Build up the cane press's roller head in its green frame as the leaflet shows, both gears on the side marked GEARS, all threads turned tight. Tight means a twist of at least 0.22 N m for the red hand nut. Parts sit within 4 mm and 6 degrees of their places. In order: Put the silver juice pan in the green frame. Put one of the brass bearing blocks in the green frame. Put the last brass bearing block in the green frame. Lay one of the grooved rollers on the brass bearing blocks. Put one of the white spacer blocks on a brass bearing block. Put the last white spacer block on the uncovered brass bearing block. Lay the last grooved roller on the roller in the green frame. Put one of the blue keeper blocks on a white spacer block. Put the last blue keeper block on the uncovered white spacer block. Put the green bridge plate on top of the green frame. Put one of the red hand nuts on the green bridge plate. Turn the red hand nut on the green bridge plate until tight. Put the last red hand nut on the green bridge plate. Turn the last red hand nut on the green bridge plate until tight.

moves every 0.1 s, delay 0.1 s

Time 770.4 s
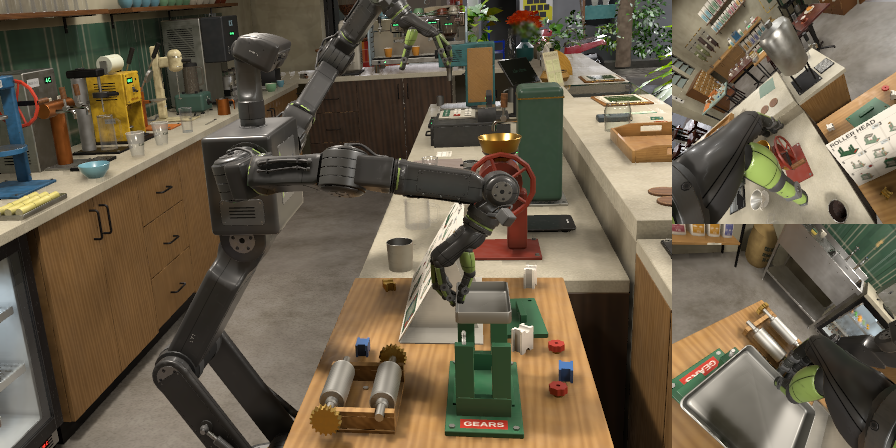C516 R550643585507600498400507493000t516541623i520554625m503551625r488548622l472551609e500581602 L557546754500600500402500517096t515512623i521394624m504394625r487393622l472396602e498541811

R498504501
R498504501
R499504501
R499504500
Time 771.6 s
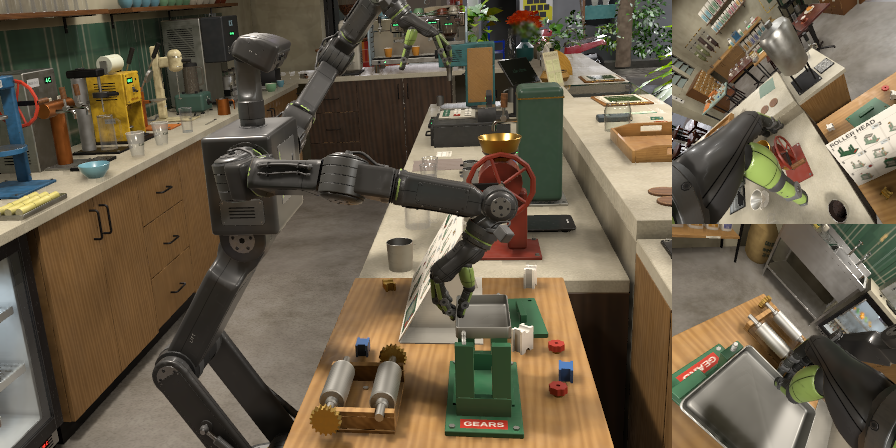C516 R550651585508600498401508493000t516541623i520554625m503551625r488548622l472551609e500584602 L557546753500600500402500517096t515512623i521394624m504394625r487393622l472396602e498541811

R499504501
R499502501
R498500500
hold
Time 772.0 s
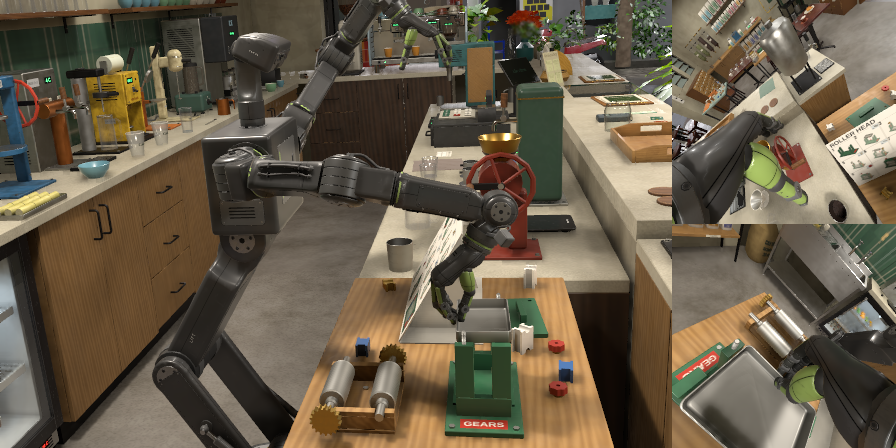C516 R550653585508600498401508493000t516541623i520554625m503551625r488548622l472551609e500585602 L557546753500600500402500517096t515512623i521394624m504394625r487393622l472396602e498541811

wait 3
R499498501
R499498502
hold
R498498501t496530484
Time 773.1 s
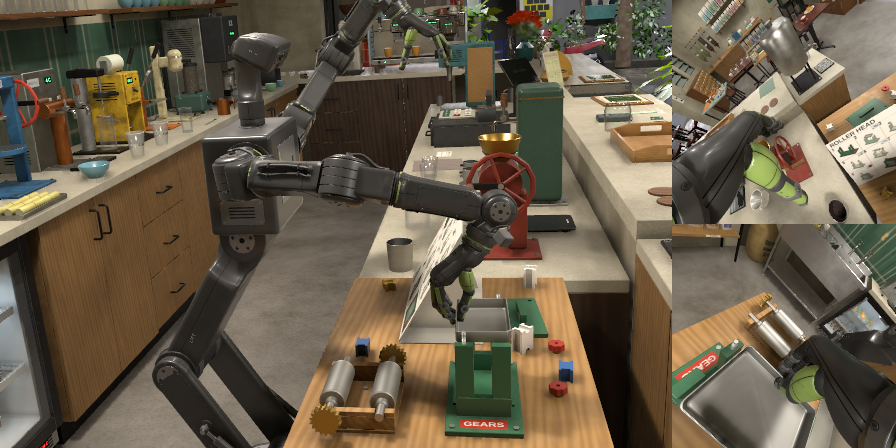C516 R550653585508600498401508494000t515541623i520554625m503551625r488548622l472551609e500585602 L557546753500600500402500517096t515512623i521394624m504394625r487393622l472396602e498541811

R499534501
R500543501
R499547501
R499545500
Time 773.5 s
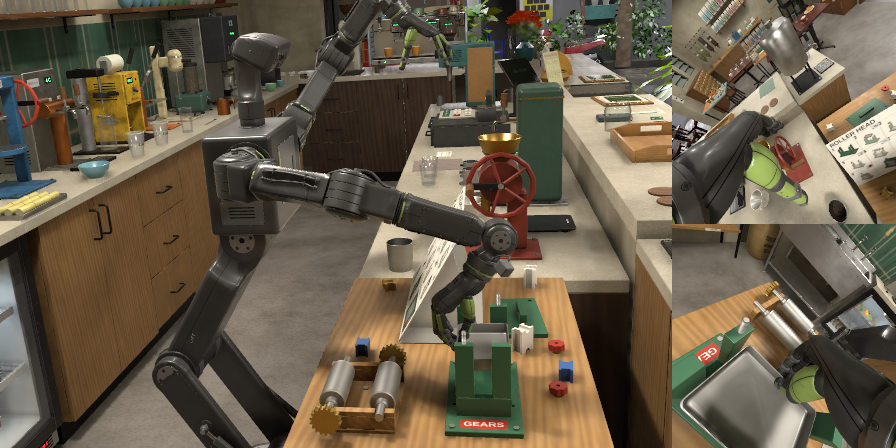C516 R550669586508600499400508494000t515541623i520554625m503551625r488548622l472551609e502593604 L557546753500600500402500517096t515512623i521394624m504394625r487393622l472396602e498541811

R499536501
R499524501
R499511501
hold
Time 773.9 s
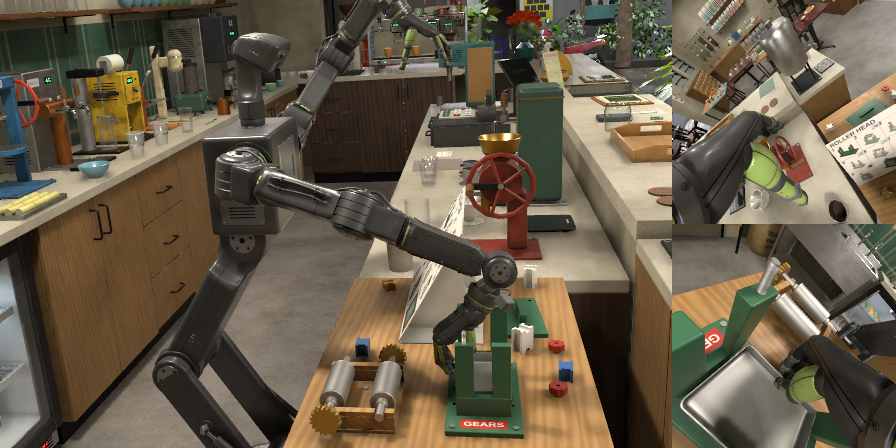C516 R550684586508600499400508494000t515541623i520554625m503551625r488548622l472551609e505606611 L557546753500600500402500517096t515512623i521394624m504394625r487393622l472396602e498541811

hold
R498498500
hold
hold
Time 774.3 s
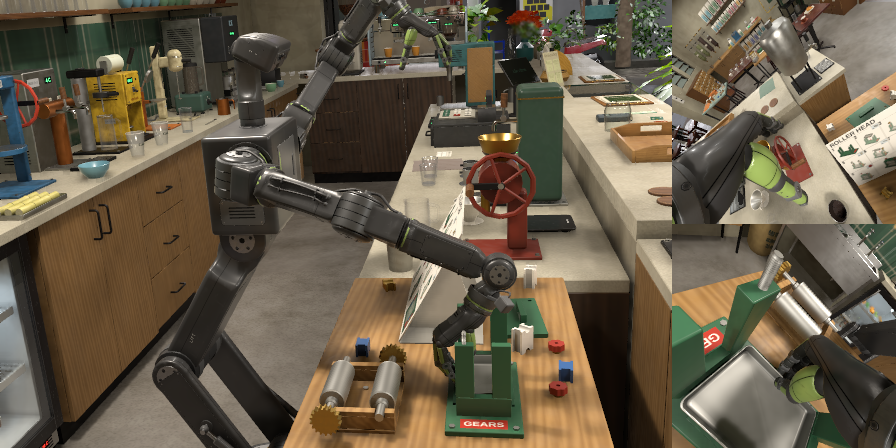C516 R550684586508600499401508494000t515541623i520554625m503551625r488548622l472551609e505606611 L557546753500600500402500517096t515512623i521394624m504394625r487393622l472396602e498541811

R498499500499499500500
R497501499499499501500
R497503498499499501500
R497504500
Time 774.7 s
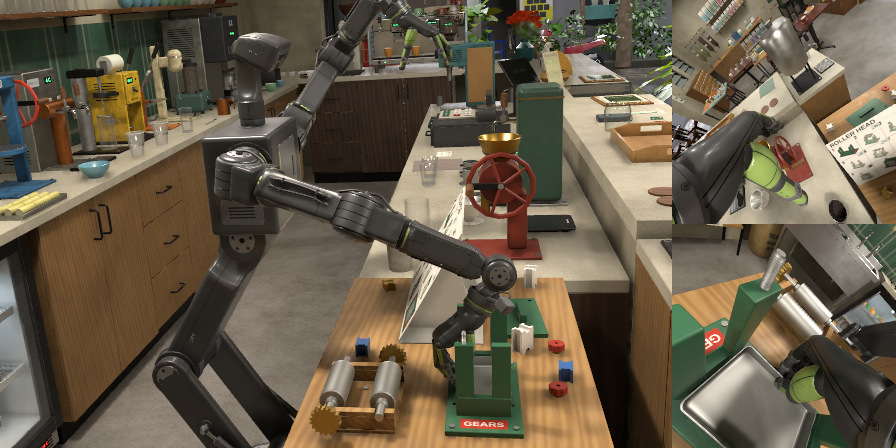C516 R549685585507600498401507493000t515541623i520554625m503551625r488548622l472551609e506606611 L557546753500600500402500517096t515512623i521394624m504394625r487393622l472396602e498541811

R498504500
R498504500
R498504501
R498498501
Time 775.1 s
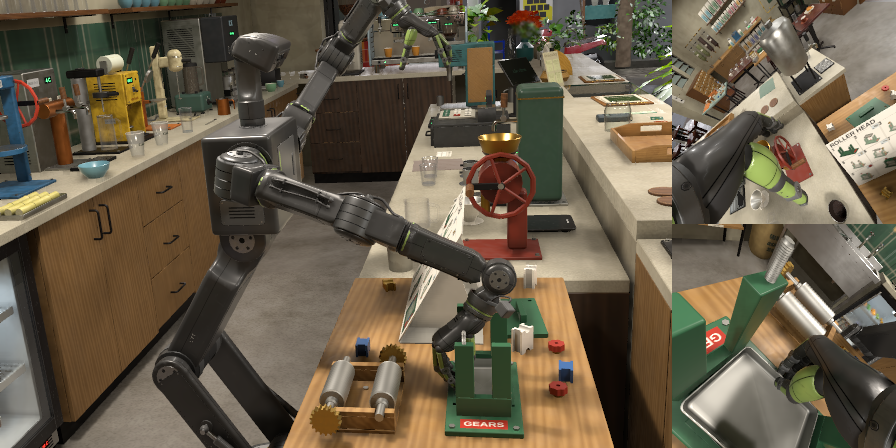C516 R549686585507600497401507492000t515541623i520554625m503551624r488548622l472551609e506609613 L556546754500600500402500517096t515512623i521394624m504394625r487393622l472396602e498541811

hold
Rt496530484i499478488m502493496r500499499
hold
hold
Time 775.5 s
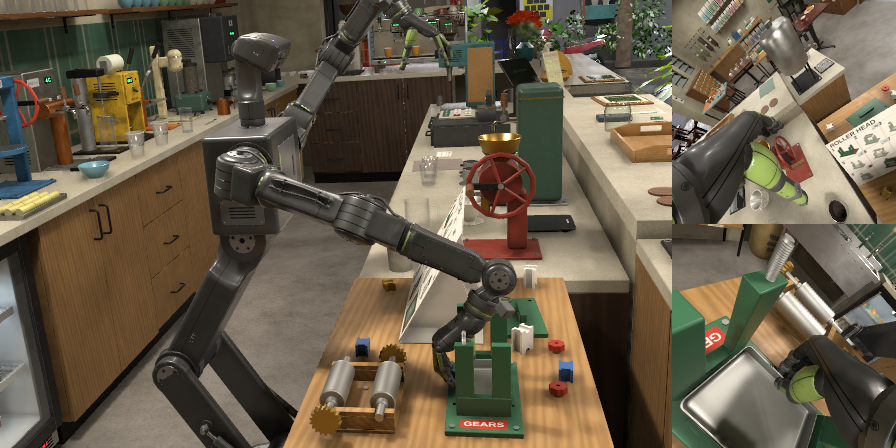C516 R549687585507600497401506492000t515541623i520554625m504551625r488548621l472551609e506608612 L557546753500600500402500517096t515512623i521394624m504394625r487393622l472396602e498541811

Rm500494498
R498498500500500500500t497522490i499484493m500496498
Rt499507497i500495498m500499499r500499500
R499499501t500499500i500501500m500501500r500501500l500501500
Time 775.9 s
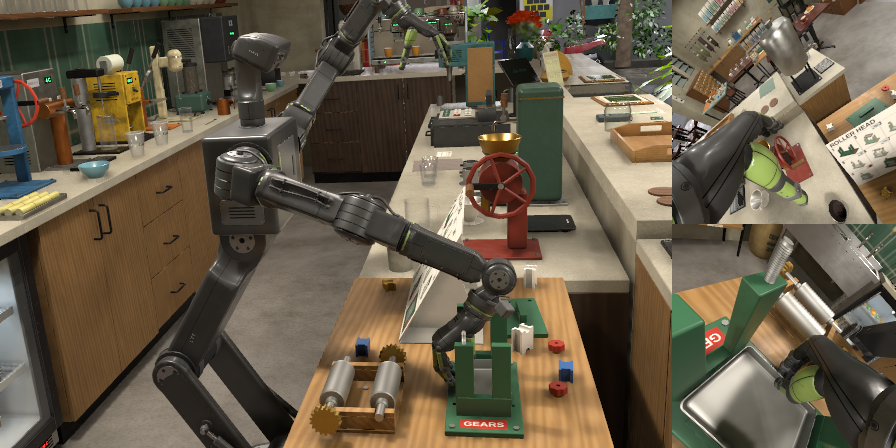C516 R549686585506600497400506493000t515540624i519554625m505551625r488548621l472551609e506608613 L557546754500600500402500517096t515512623i521394624m504394625r487393622l472396602e498541811

Rt500497500i501503500m500503500r500504500l500504500
Rt499495500i500505500m500506500r500507500l500507500
Rt499482500i500517500m500514499r499523501l500521500
Rt500480500i500520500m500517500r500526501l499520500
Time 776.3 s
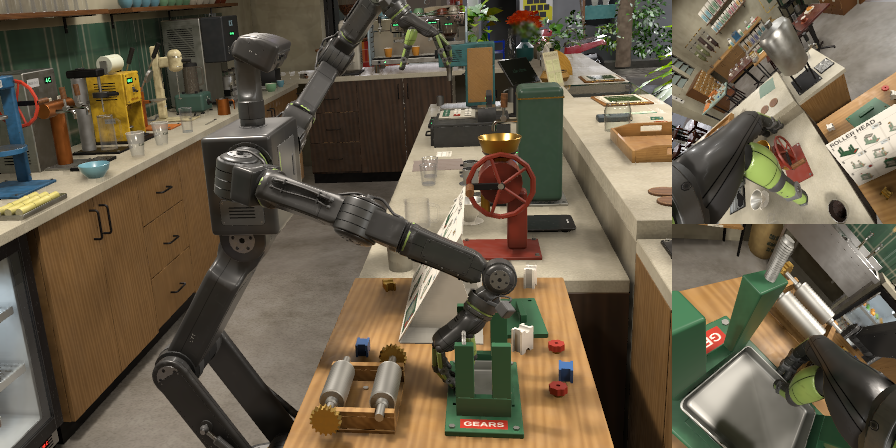C516 R549686585506600498400506492007t515535624i520558625m505556625r488553621l472556609e506609613 L557546754500600500402500517096t515512623i521394624m504394625r487393622l472396602e498541811

Rt500485500i501515500m499516500r500519500l500514500
Rm499511501l501510499
hold
hold
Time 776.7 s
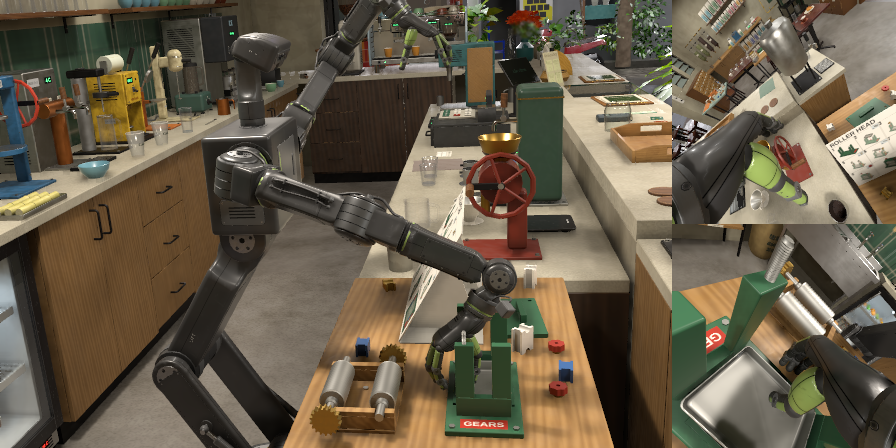C516 R549686585507600497400506492043t515518624i521576625m504575625r487576622l472577609e506609613 L557546754500600500402500517096t515512623i521394624m504394625r487393622l472396602e498541811

Rl500501500
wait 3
R498497500
R498494500
R498484501
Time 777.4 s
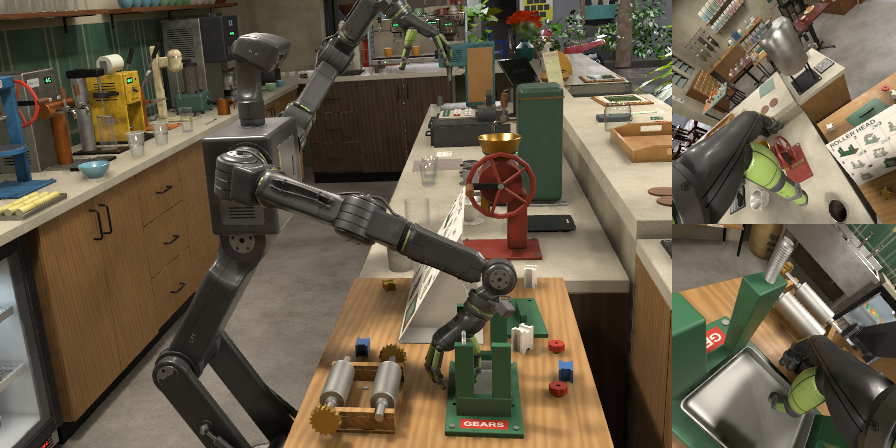C516 R549686585507600497400506492044t515517624i521576625m504576625r487576622l472579609e506608613 L557546754500600500402500517096t515512623i521394624m504394625r487393622l472396602e498541811

R497473503500503500500
R493459507500511499500
R490450513500519498500
R488450518499526498500
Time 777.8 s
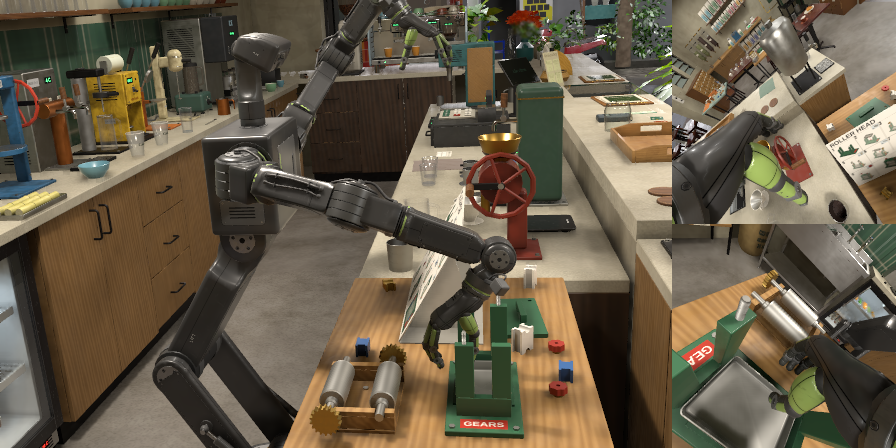C516 R548673587507600496400507503044t515517624i521576625m504576625r487576622l472579609e503599606 L557546754500600500402500517096t515512623i521394624m504394625r487393622l472396602e498541811

R486456521499531498500
R486467521500532499500
R487477521500532499500
R487489522499532498500
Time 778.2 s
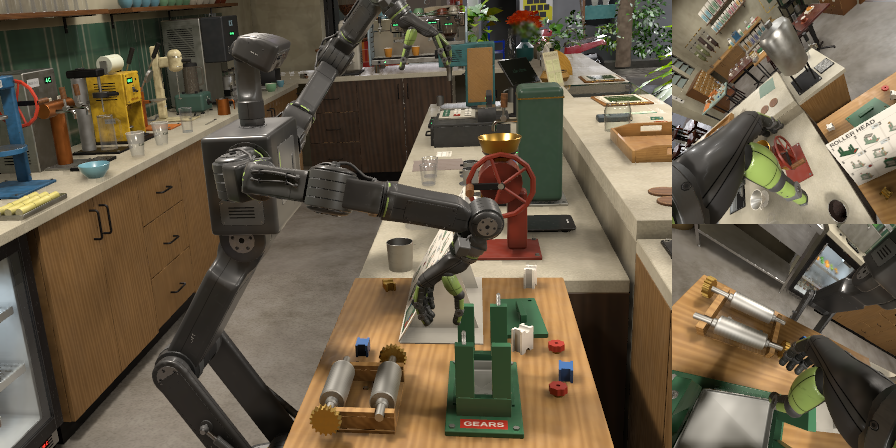C516 R543656596507599491411510545044t515517624i521576625m504576625r487576622l472579609e494588595 L556546754500600500402500517096t515512623i521394624m504394625r487393622l472396602e498541811

R487497522498532498500e480493484
R487503521498532499500
R487508521499532499500
R487513521499532499500
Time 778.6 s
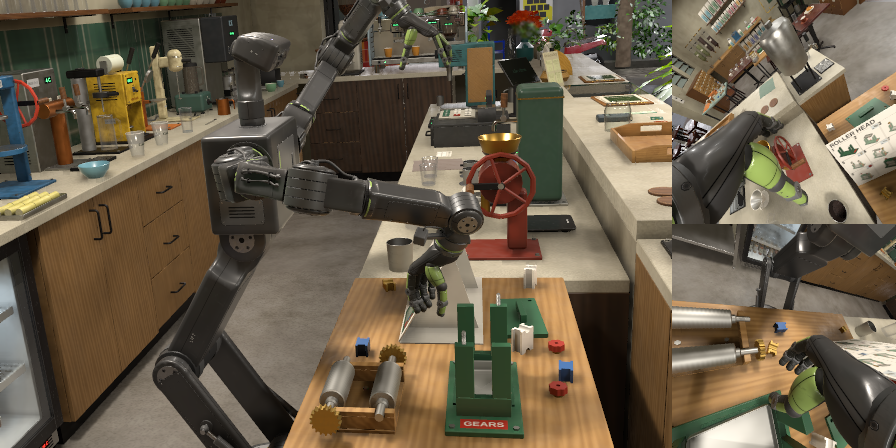C516 R538656605504599485442514580044t515517624i521576625m504576625r487576622l472579609e484585588 L557546753500600500402500517096t515512623i521394624m504394625r487393622l472396602e498541811

R487515521498532499500
R487517521498532500500
R488517521498532500500
R488517521498531500500
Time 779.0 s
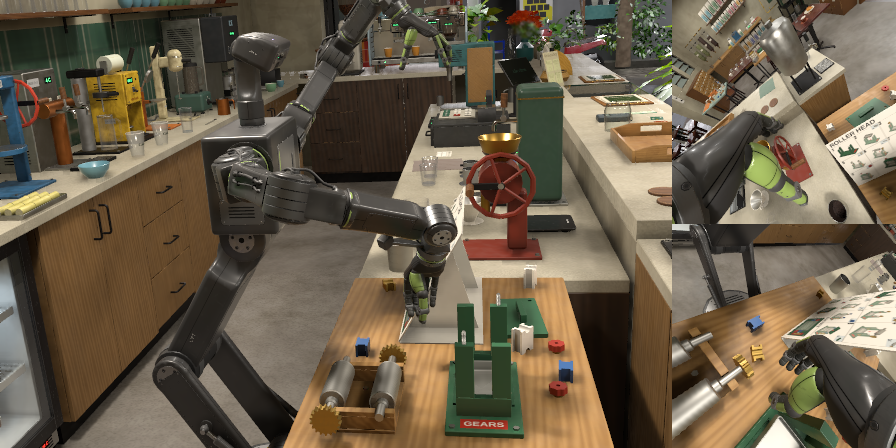C516 R533663614496598482485517597044t515517624i521576625m504576625r487576622l472579609e475587583 L557546753500600500402500517096t515512623i521394624m504394625r487393622l472396602e498541811

R488517521498531500500
R488517521499532501500
R488519520499532501500e492500497
R488526518498530501500e497503499
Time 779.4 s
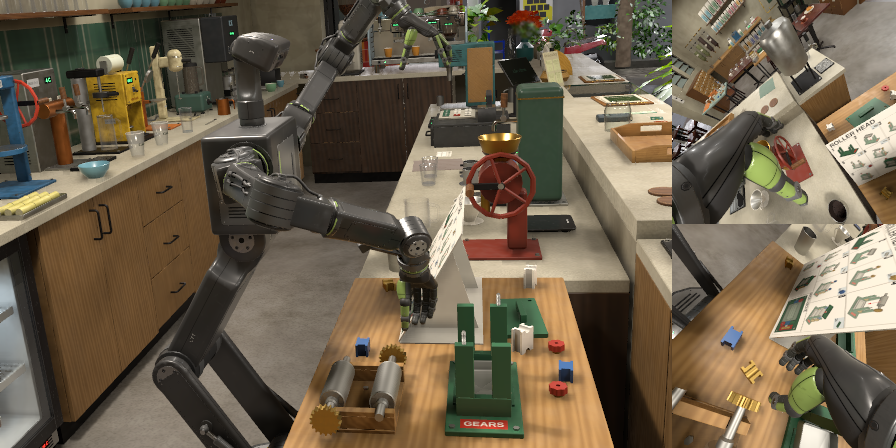C516 R528671623486598483531521593044t515517624i521576625m504576625r487576622l472579609e468588580 L557546753500600500402500517096t515512623i521394624m504394625r487393622l472396602e498541811

R490531516499526501500e500511499
R493530511500516500500
R497523504
R499513501
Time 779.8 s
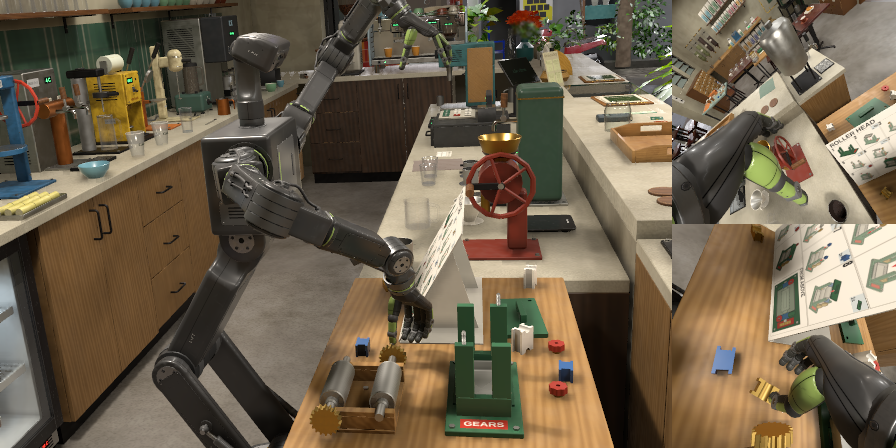C516 R524683629480597487557522579044t515517624i521576625m504576625r487576622l472579609e468591580 L557546753500600500402500518096t515512623i521394624m504394625r487393622l472396602e498541811

R499503500500500500500
R499499500
hold
Rt502487501i500491500m500491500r500491500l500491500
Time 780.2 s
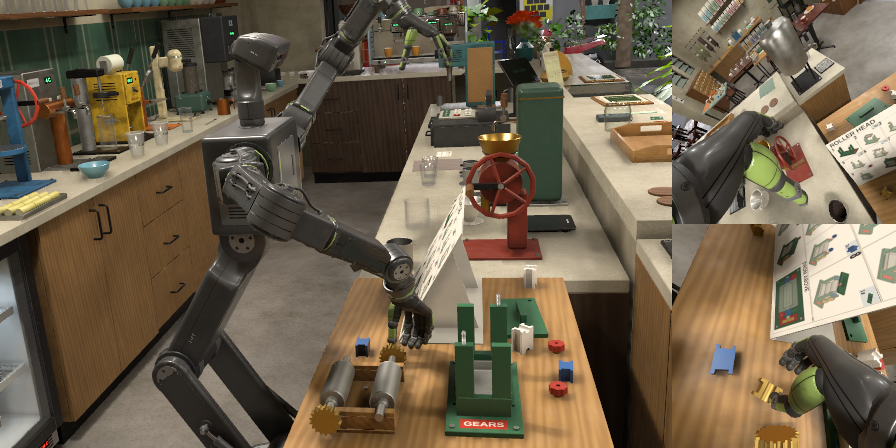C516 R524685628480597487557522579044t515517624i521576625m504576625r487576622l472579609e469593580 L557546753500600500402500517096t515512623i521394624m504394625r487393622l472396602e498541811

Rt503484502i501493501m499491501r499490500l499486500
Rt503483501i501487498m500487496r500485496l500486499
Rt501484499i500486497m500486495r501486495l501486498
Rt499484497i499486496m501486494r501486495l503487497
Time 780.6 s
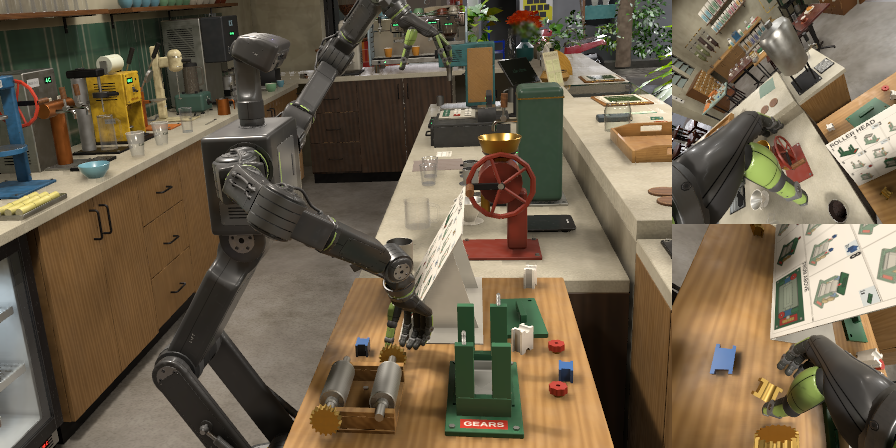C516 R524685628480597487557522579049t518500625i522565625m504564624r487563620l472564609e469593580 L557546753500600500402500517096t515512623i521394624m504394625r487393622l472396602e498541811

Ri499488497m501489496r501489496l504488496
Ri499489496m501489495r501490496l504489495
Ri499489496m500491496r501491497
hold
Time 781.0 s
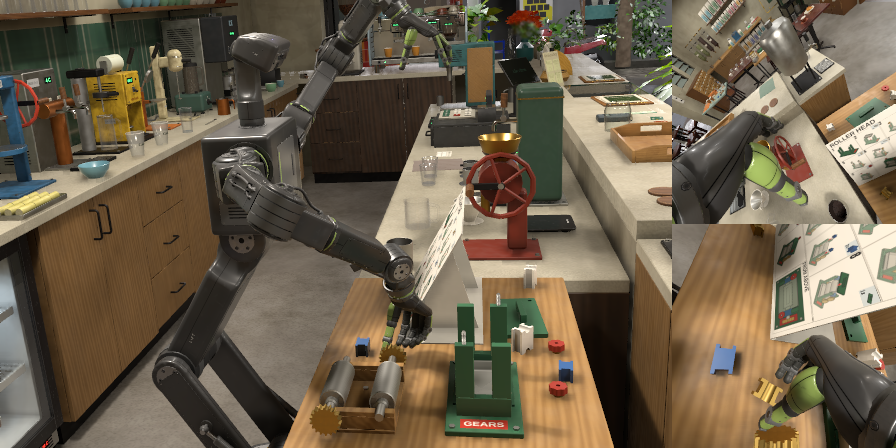C516 R524685628480597487557522579047t517486623i521549620m505548617r488548614l476549603e469593580 L557546753500600500402500517096t515512623i521394624m504394625r487393622l472396602e498541811

hold
hold
R500507501
R501515502
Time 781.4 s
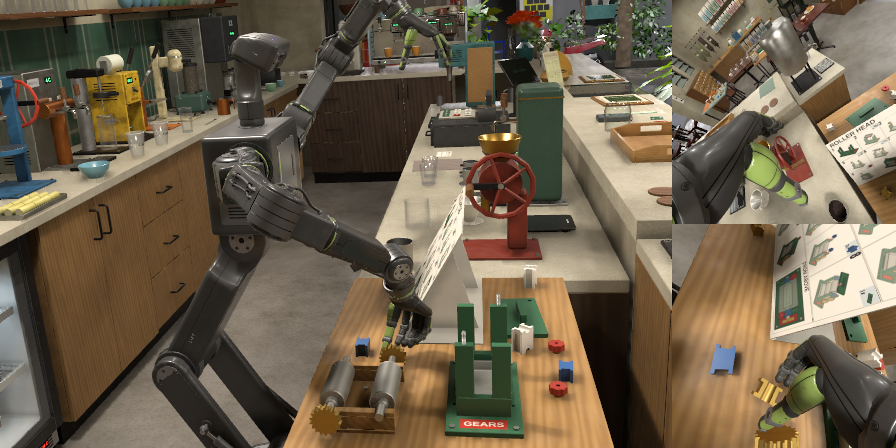C516 R525687628480597487557522579042t517486622i520543618m504544616r489543613l477547602e469593580 L557546753500600500402500517096t515512623i521394624m504394625r487393622l472396602e498541811

R500518502
R500516501
R499509500
hold
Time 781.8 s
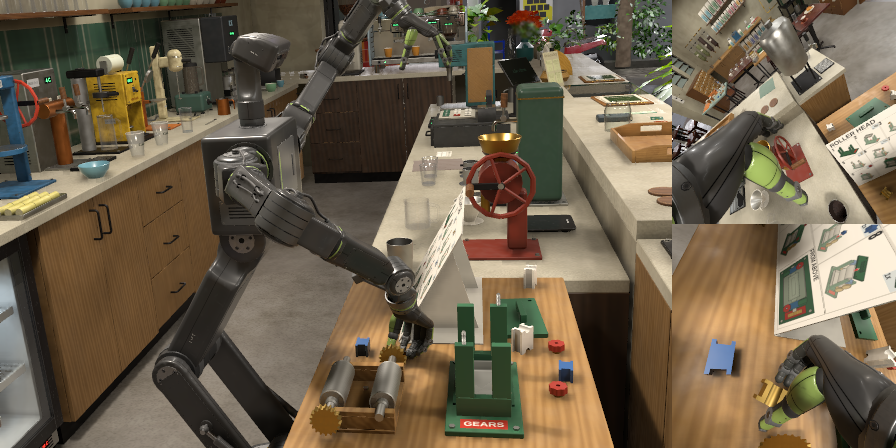C516 R525693629480597487557523579042t517486622i520543618m504544616r489543613l477547602e472596581 L557546753500600500402500517096t515512623i521394624m504394625r487393622l472396602e498541811

hold
hold
Rt500508502
Rt499518503
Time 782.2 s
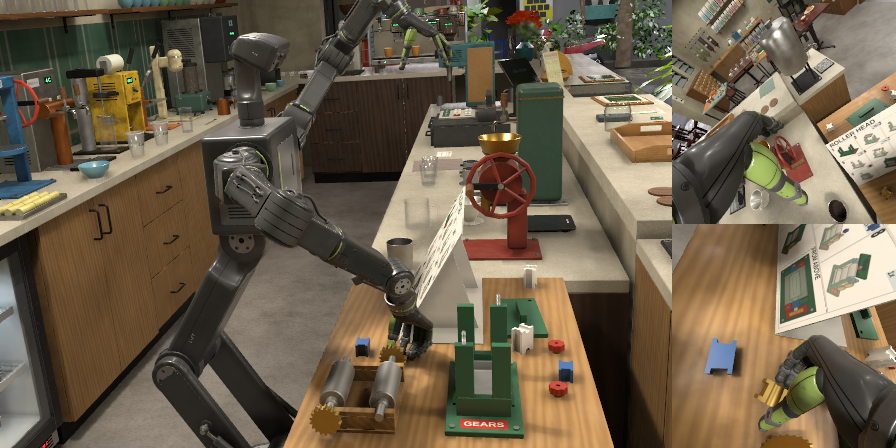C516 R525693629480597487557522579042t517486623i520543618m504544616r489543613l477547602e472596582 L556546753500600500402500517096t515512623i521394624m504394625r487393622l472396602e498541811

Rt499519502
Rt500518500
Rt500518498
Rt500519498m501500501
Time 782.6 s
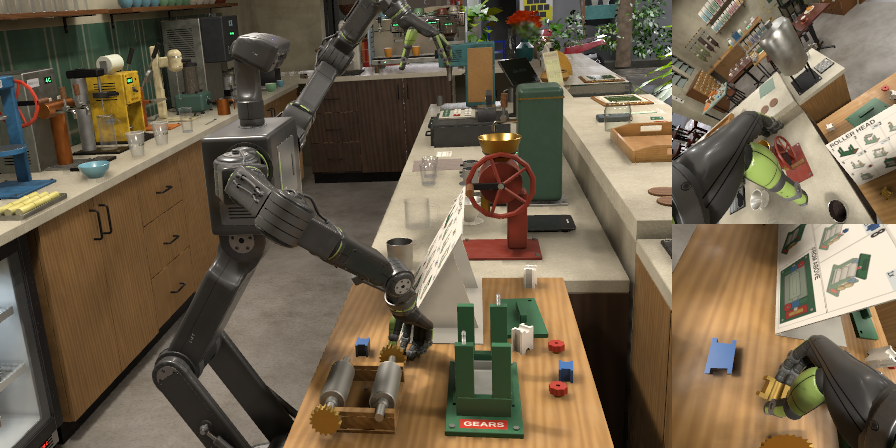C516 R525693629480597487557522579024t516505625i520544618m504545616r489543613l477547602e472596581 L557546753500600500402500517096t515512623i521394624m504394625r487393622l472396602e498541811

Rt499520498
Rt499519500i500496498m501497499
Rt498517501i499493496m500495497
Rt497515502i499491495m499493495
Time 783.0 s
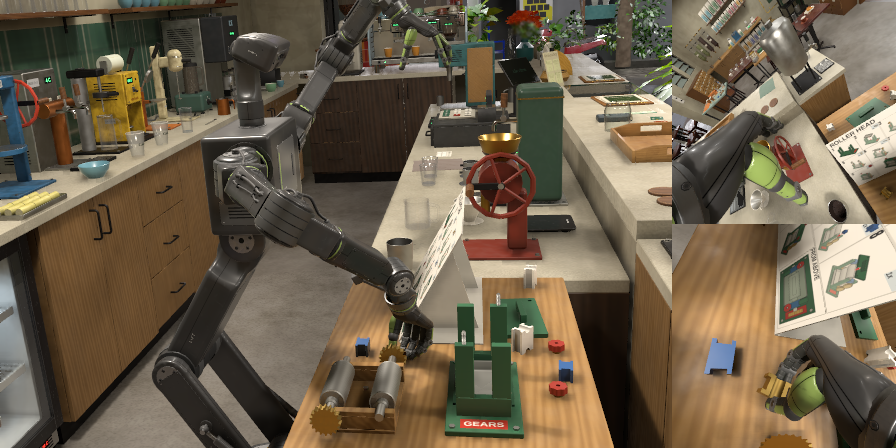C516 R525693629480597487557522579023t516509625i521546619m506547618r489543613l477547602e472596581 L557546753500600500402500517096t515512623i521394624m504394625r487393622l472396602e498541811

Ri499489494m498491493
hold
R499498500 L498501500500501500500t500495501i500505501m500506500r500506500l500504502
R499489500500498500500 L496509499500506500500t500489501i500512501m500512500r500512500l500509505
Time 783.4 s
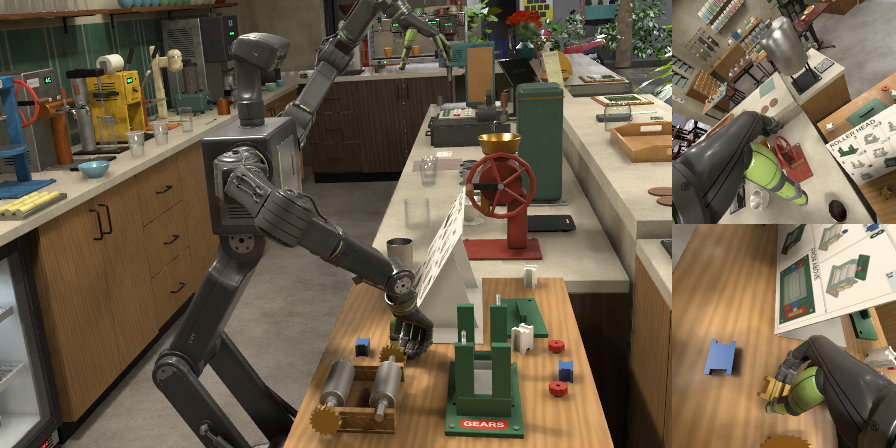C516 R525693629480597487557523579023t513505626i521543618m506546617r489543613l477547602e472596582 L557546754500600500402500518096t515512623i521395624m504394625r487393622l472396602e498541811

R501477499500495500500 L493519497500512501500t500487501i500514501m500512500r500512500
R505467497500486500500 L489533495500520502500t500487500i500511500m500512500r500512500l501506503
R508463496500476500500 L485545493500527503500t500488500i500511500m500512500r500512500l501509503
R510465495500470500500 L484552492500531503500t500488500i500511500m500512500r500512500l501510502e501534523
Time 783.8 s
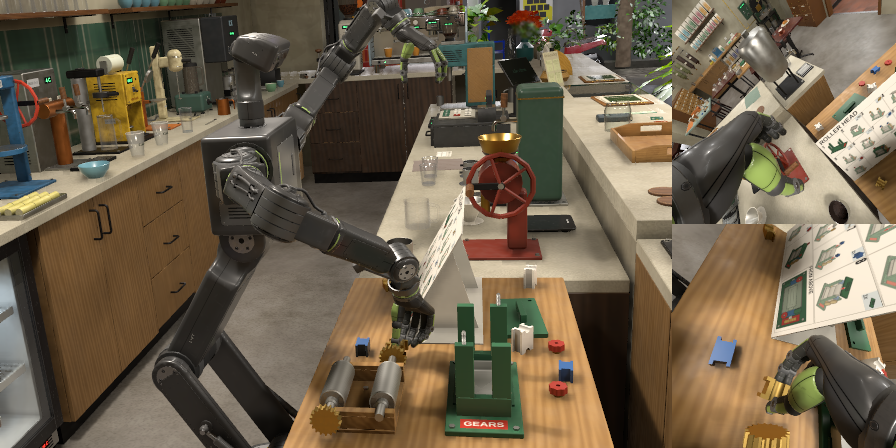C516 R526683627483597484545523587023t513505626i521543618m506545616r489543613l477547602e470593581 L553557751498600500408498539071t515496624i521411626m504409625r488409622l472405607e499547816

R511470494500468500500 L484554492500533503500t500488500i500511500m500512500r500512500l500511501e500532520
R510473493500468501500 L484554491500533503500t500494500i500501500m500501500r500505500e501531516
R510473492500468500500 L484553490500532503500t501481497i500508499m500504499r500504500l500506500e503528511
R510473492500469500500 L483553490501532503500t500498500i500503500m500502500e504525508
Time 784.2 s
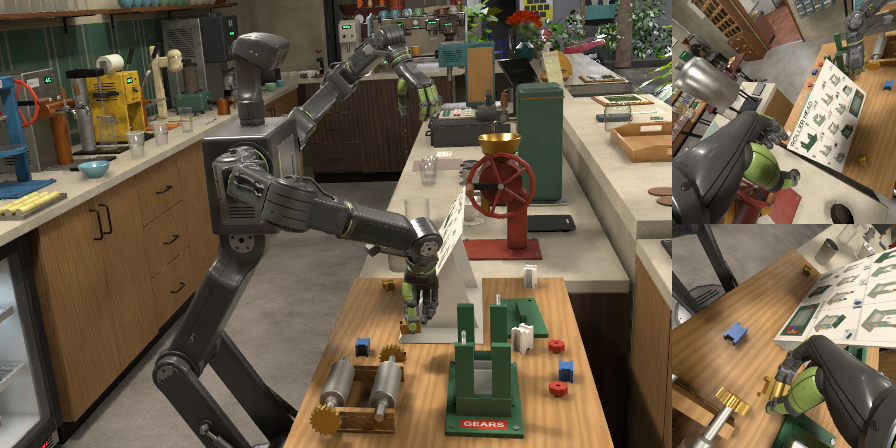C516 R531671624492597478501522598023t513505626i521543618m506545616r489543613l477547602e475590583 L547581748495600503437494578049t515484624i521420626m504420625r488421622l473418609e500561824

R510473492499469500500 L482553490502532502500t501484497i500513498m500508499e506521504
R509473492499468500500 L483553490502532502500t499507501i500499500m500502500e509519501
R509473492500468500500 L483553491502532502500e512518498
R510474491500468500500 L483553491502532501500e514515495
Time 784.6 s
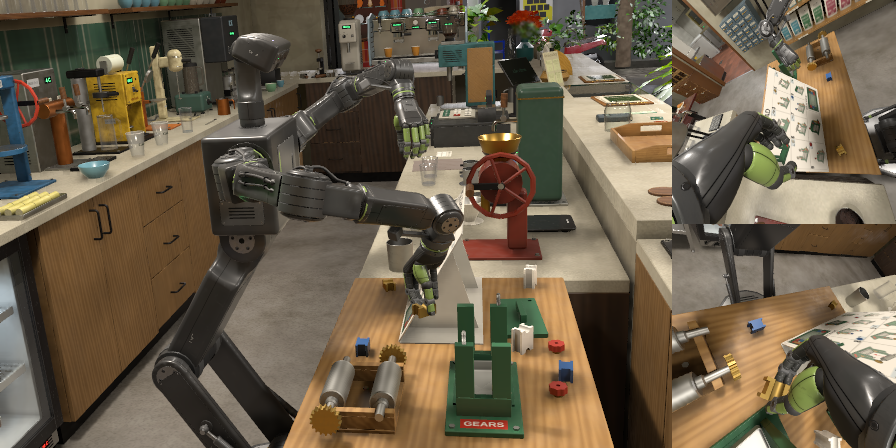C516 R536660620503597477456522587023t513505626i521543618m506545616r489543613l477547602e481587586 L540604744494599509480490597034t515476624i521428625m504425625r488423622l473421609e503571826

R510478491499469501500 L483553490502532501500e516514493
R510481492499469500500 L483553490502532501500e520513488
R510485492500468500500 L482554490502533500500e521514487
R510489491499468500500 L482553490502532499500
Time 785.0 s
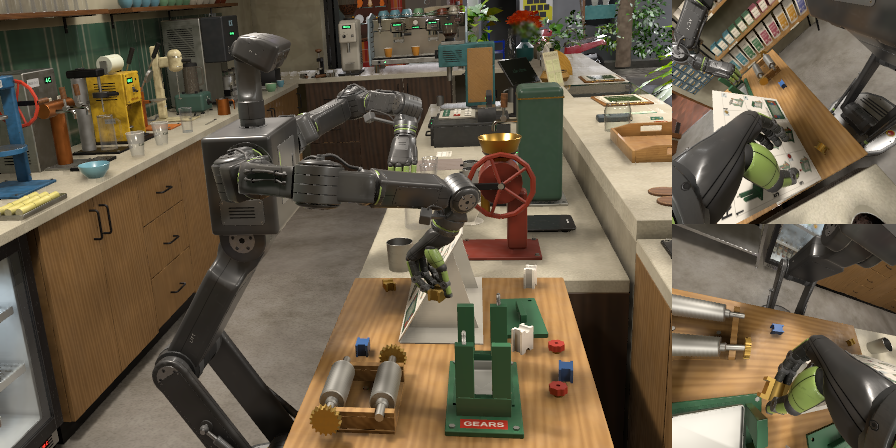C516 R541651617514597481421522557023t513505626i521542618m506545616r489543613l477547602e488583591 L533628740499599515528486595043t515482624i521424625m504424625r488423622l473421609e509577823

R509493491499469500500 L482553491503532499500
R510495491500469500500 L482552491503532499500
R510496491500468500500 L482552491502532499500e526518472
R510497491499468500500e507494508 L483553491502532499500e526519471
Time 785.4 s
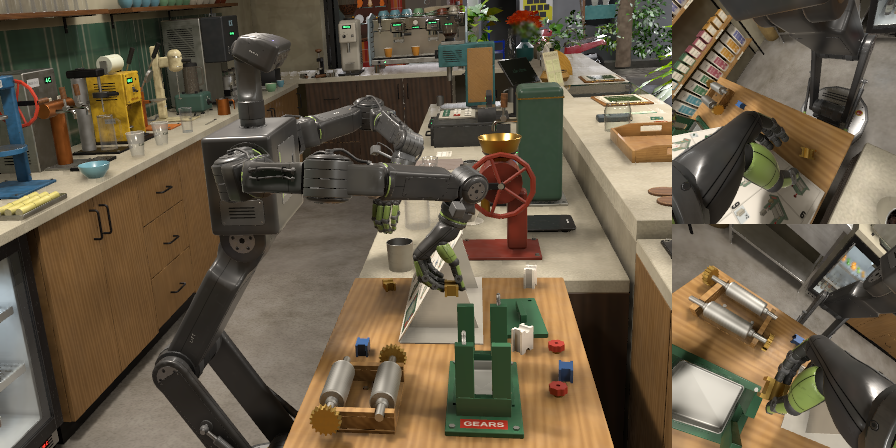C516 R546649613521597489404522515023t513505626i521542618m506545616r489543613l477547602e492582595 L526651736508598517568482571043t515482624i521424625m504424625r488423622l473421609e520585814

R510498491499469500500 L483553492502532498500e524522468
R511498491500469500500 L482552492501532498500e521524466
R510499490500468500500 L484550493501529498500
R511497491500468499500 L488540495501521498500
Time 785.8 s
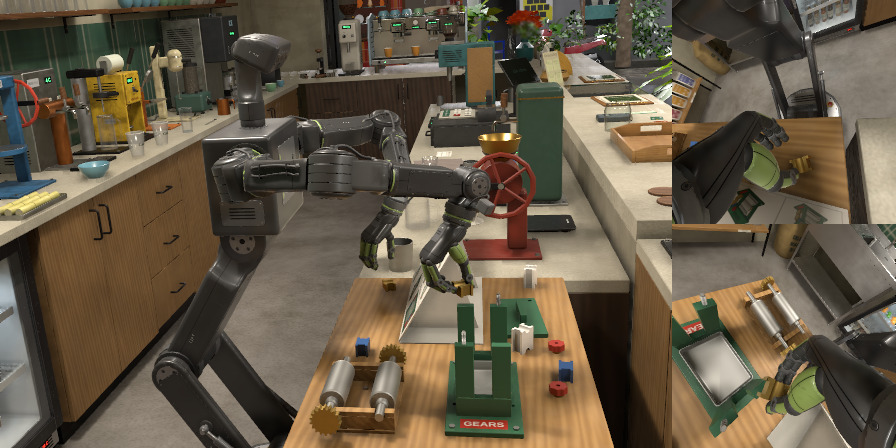C516 R552648608523597501409522464023t513505626i521542618m506545616r489543613l477547602e494580597 L519677732519597513594478526043t515482624i521424625m504424625r488423622l473421609e531597797

R510499491500469500500 L493529498500512499500
R511498492500469500500 L497513499
R511498492500468500500
R511498492500468499500 L499499501
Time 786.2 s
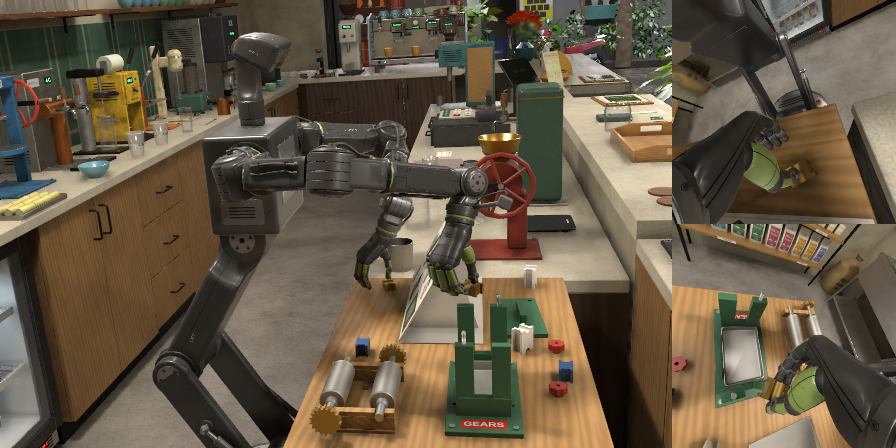C516 R557648605521597511431522431023t513505626i521542618m506545616r489543613l477547602e494579596 L518685731521597511596477516043t515482624i521424625m504424625r488423622l473421609e532601793

R511499492500469499500 L499499501500500500500
R511500492499470500500
R510501492499471500500
R508504495500479499500
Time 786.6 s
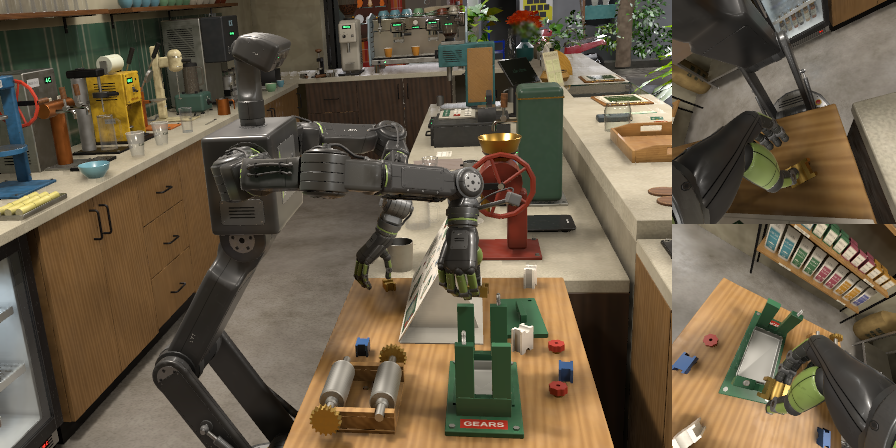C516 R561649601514597519469522407023t513505626i521542618m506545616r489543613l477547602e491579594 L517685731521597512596478516043t515482624i521424625m504424625r488423622l473421609e532601793

R504507497500488499500
R500505499500494500500
hold
R499498501
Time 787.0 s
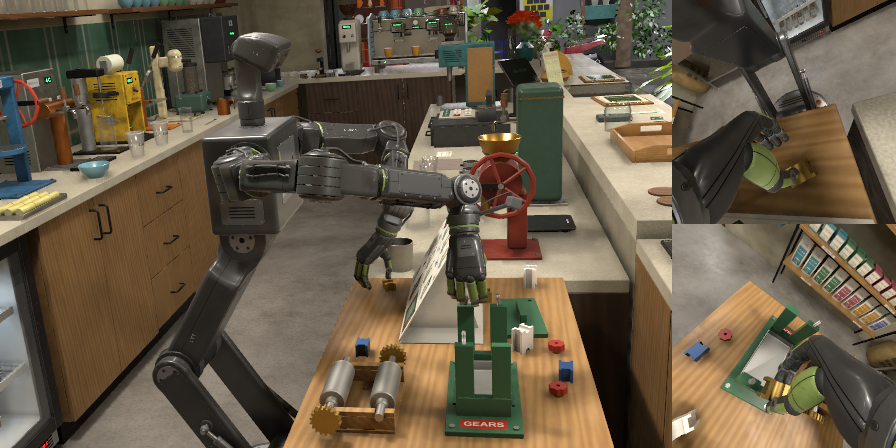C516 R563652600510597521486522404023t513505626i521542618m506545616r489543613l477547602e490580593 L518685731521597512596478516043t515482624i521424625m504424625r488423622l473421609e532601793

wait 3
L499499501
L499498501
hold
L499499501
hold
hold
R499499502500502499500
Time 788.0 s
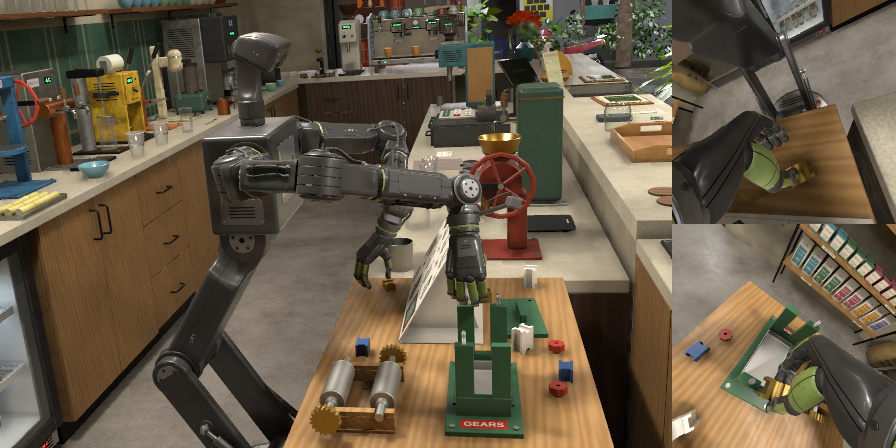C516 R563652600511597521486522404023t513505626i521542618m506545616r489543613l477547602e490580593 L517685731521597512596478516043t515482624i521424625m504424625r488423622l473421609e532601793

R499501502501506499500
R499503503502508498500
R499504503502507498500
R499504502501504499500
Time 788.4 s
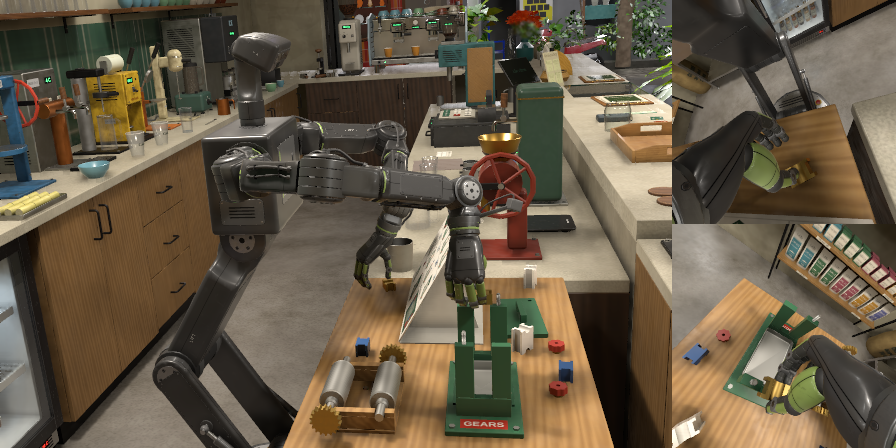C516 R563653600514597522478524406023t513505626i521542618m506545616r489543613l477547602e490581593 L517685731521597512596478516043t515482624i521424625m504424625r488423622l473421609e532601793

R499504501
R499504501
R499502501
hold
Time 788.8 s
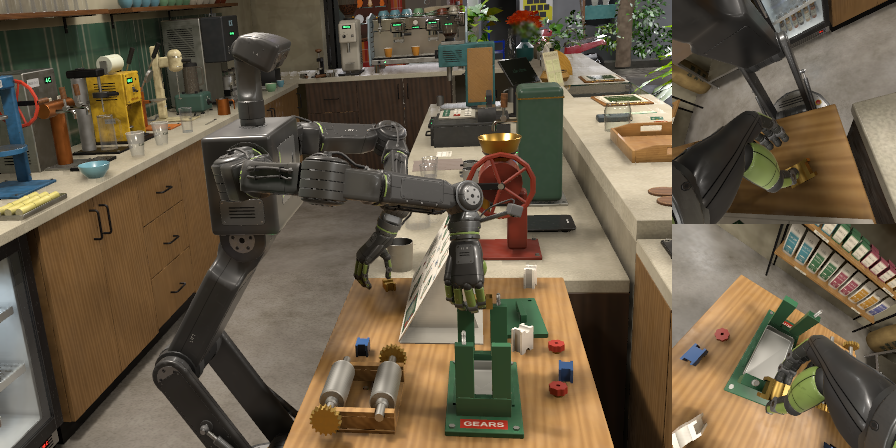C516 R563656601515596522476525406023t513505626i521542618m506545616r489543613l477547602e491582593 L517685731521597512596478516043t515482624i521424625m504424625r488423622l473421609e532601793

hold
Lt502511500i500509500m500509500r500508500l500509500
Lt503521501i501508501m499510501r498510501l499516500
Lt503522501i501515498m500515497r499517496l500516499
Lt501518498i500516496m500515494r501517494l501516497
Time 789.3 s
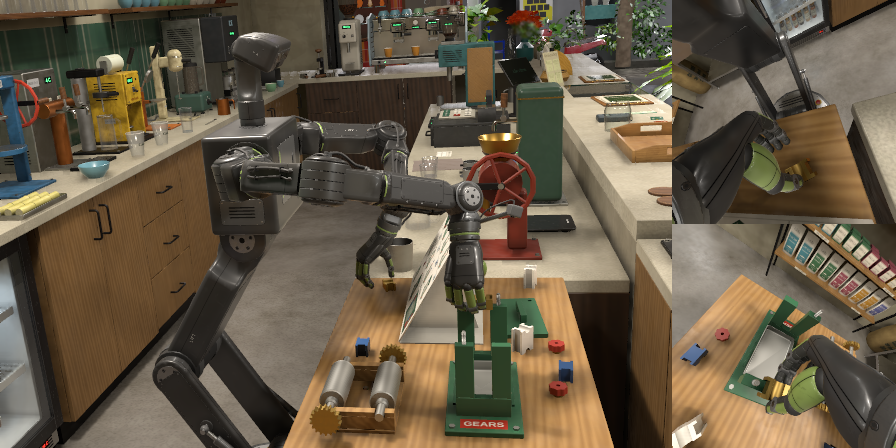C516 R563656601515596522476525406023t513505626i521542618m506545616r489543613l477547602e491583593 L517685731521597512596478516050t517497625i522431626m504432625r486431622l472433609e532601793

Lt500513497i499516495m501515494r502516494l504514496
Li499514496m501513495r502513495l505513495
Li499512496m501511496r501511496
hold
